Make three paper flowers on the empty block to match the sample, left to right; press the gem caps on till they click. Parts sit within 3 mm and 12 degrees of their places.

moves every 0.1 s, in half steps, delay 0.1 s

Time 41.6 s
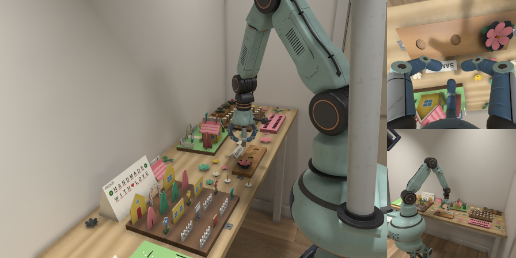C523 R546639525500600499408499460038t500473632i523514633m477513632e561500484

R503502552502538500500
R503502552500538500500
R505504554500536500500
R505506552500536500500
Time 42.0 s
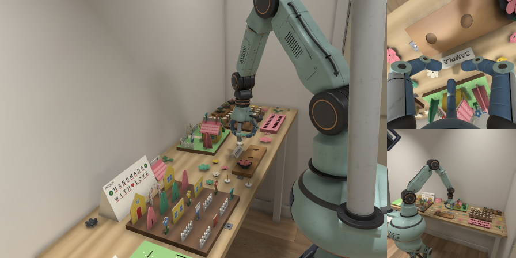C523 R547639538500600500400500491038t500473632i523514633m477513632e563505491

R503508552500538500500
R503510552502536500500
R502514550502536500500
R504516548500536500500
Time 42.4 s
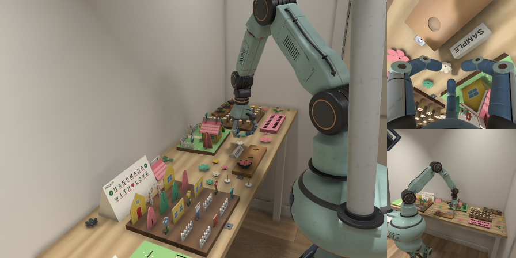C523 R548641548500600500401500515038t500473632i523514633m477513632e563510495

R503516542500532500500
R502514532500524500500
R500508516502512500500
R501502504502504500500
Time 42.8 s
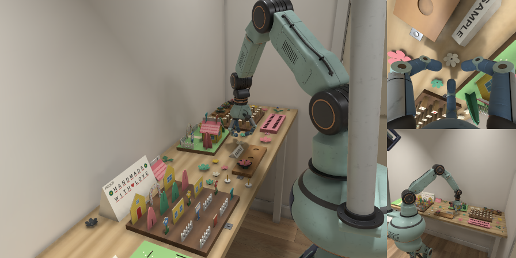C523 R548645556500600499407500536038t500473632i523514633m477513632e563516501

R500500500
hold
R500502500
R500510498
R498520498
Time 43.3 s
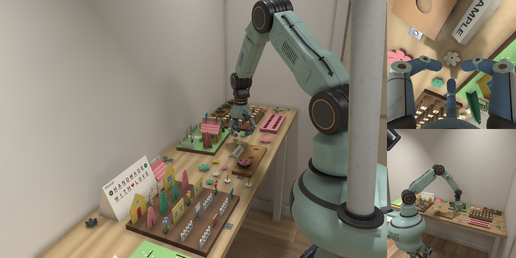C523 R548645556500600500407500537038t500473632i523514633m477513632e563516501

R498530498500502500500
R500536500
R500534500
R500526500
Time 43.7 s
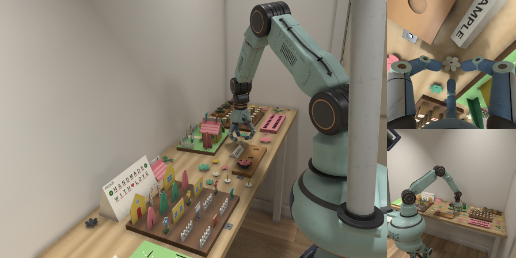C523 R548651556500600500407500538038t500473632i523514633m477513632e562520504

R500518500
R500512500
R500506500
hold
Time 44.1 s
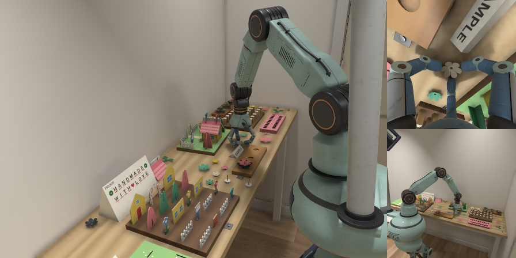C523 R548655556500600500407500538038t500473632i523514633m477513632e562523506

hold
Rt500512500i490494500m510495500
R500502500
Rt500500499i499499499m501499499
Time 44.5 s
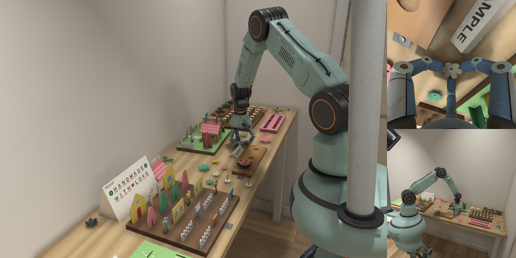C523 R548655556500600500407500538028t500479633i519512633m481511633e561523506

Rt500499498i499498497m501499498
Rt500500498i499499498
Ri498499499m503499499
Rt500502500
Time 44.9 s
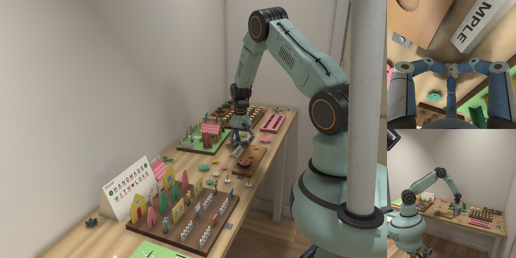C523 R548656556500600500407500538027t500478632i518510631m482510631e561523506

hold
hold
R500490500
R500476498
R500458486500502502500
